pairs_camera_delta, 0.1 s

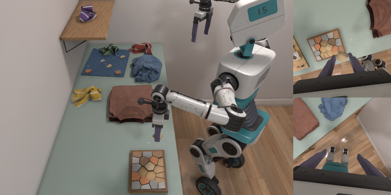R 331 -382 1453, 0 74 67, 68 -49 55, 128. L 55 177 1132, 0 74 67, 14 -66 74, 55. Base. Camera 1060, 0 -74 -67

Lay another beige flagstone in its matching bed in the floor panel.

R: position x=+0 y=+0 z=+0 | L: position x=-2 y=+3 z=-1 grip=-10 | base forward=+0 left=+0 turn_left=+0.0
